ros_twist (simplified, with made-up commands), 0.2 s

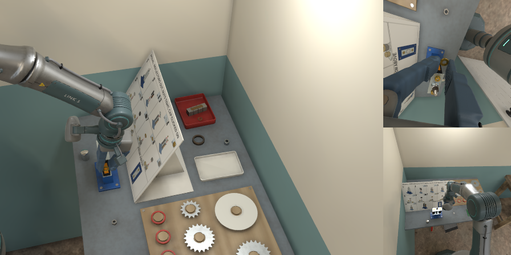R 450 248 152, -26 1 -96, -89 -39 24, 17. Base. Camera 773 -475 1145, -6 68 -73, 99 14 4

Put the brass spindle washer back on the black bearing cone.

twist: {linear: {x: -0.070, y: 0.169, z: 0.124}, angular: {x: 0.00, y: 0.00, z: 0.00}}
gripper: {position: 0.014}
cmd_vel: {linear: {x: 0.000, y: 0.000}, angular: {z: 0.00}}
